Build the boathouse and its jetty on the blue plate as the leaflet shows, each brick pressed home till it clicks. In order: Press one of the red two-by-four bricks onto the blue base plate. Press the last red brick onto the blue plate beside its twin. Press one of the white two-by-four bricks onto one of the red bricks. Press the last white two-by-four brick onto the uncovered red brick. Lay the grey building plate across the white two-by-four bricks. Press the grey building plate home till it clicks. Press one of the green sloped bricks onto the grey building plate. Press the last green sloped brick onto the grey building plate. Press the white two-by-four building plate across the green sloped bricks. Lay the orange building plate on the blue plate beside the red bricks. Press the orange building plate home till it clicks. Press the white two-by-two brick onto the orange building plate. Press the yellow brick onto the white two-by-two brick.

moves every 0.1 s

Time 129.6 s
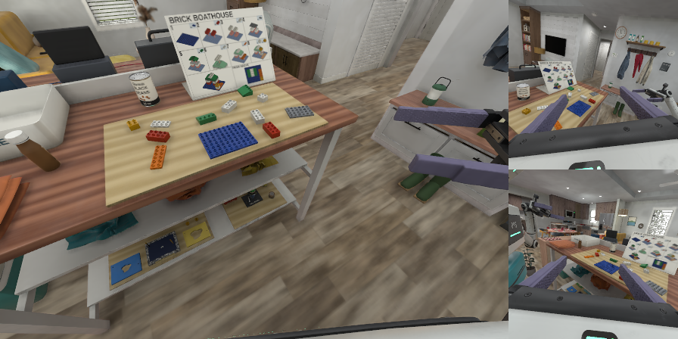C548 R558546308407510535536505593128e616588227 L431515288560511579577465446128e375582227

hold
hold
R500499502501501500500
R499498505501502500500
R498497508502503500500
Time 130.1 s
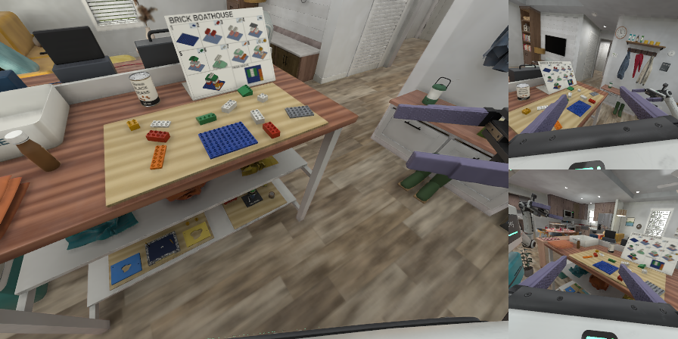C548 R558545309408510537538504593128e616588227 L431515288560511579577465446128e375582227

R498495511503504501500
R498493515505505501500
R498492518506506501500
R497490519507507501500e500499505
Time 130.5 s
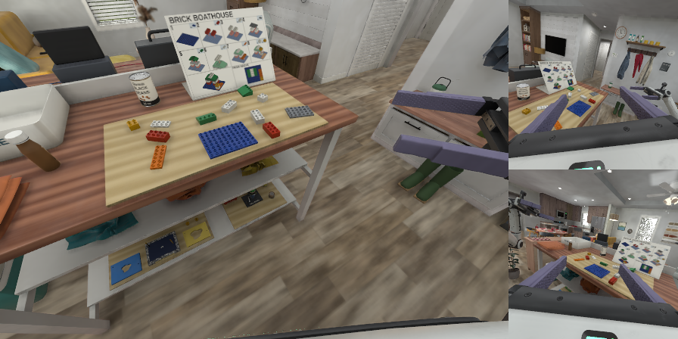C548 R557543315410507544544498590128e616588229 L431515288560511579577465446128e375582227

R497488521508508501500e501498505
R497485523509509501500e501499506
R498482524510510502500e499500508
R499479525512511502500e499500508
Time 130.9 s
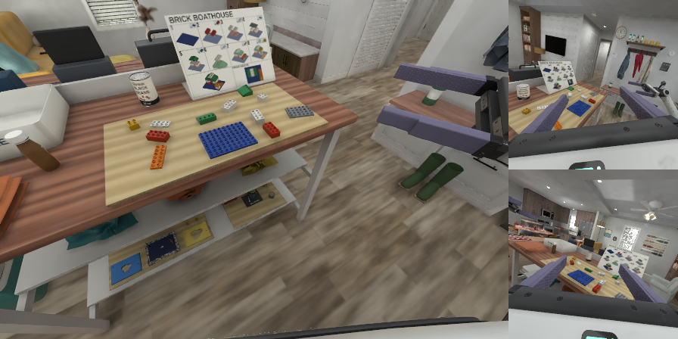C548 R556536325417499555555487583128e616588232 L431515288560511579577465446128e375581227

R500477525514511501500e499500509
R501474525515512500500e500499510
R502473526517513500500e500498510
R504473527519515498500e501497510
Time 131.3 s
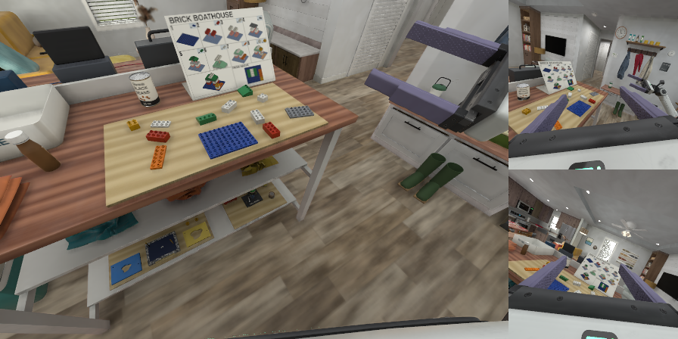C548 R556524338429482569570467563128e617587237 L431516288560511579577465446128e376582227

R506475528521516495500e503495511
R508477529522517492500e505492512
R510481530524519489500e507489512
R509482528526521485500e508486511
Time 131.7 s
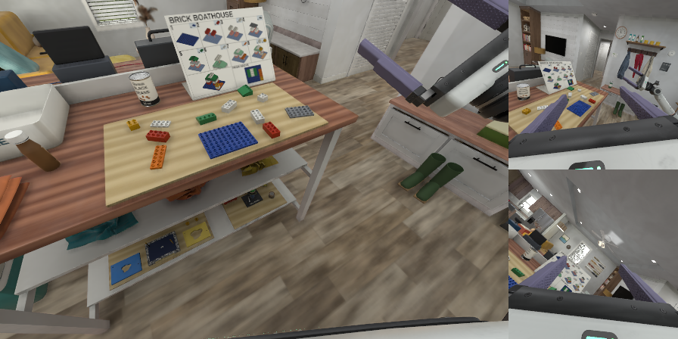C548 R560514351445466577575440527128e619583242 L431515288560511579577465446128e375581227

R508483523527521482500e508484511
R505483517529521479500e509483511
R502485511532522476500e510482510
R498488505535524470500e510479510
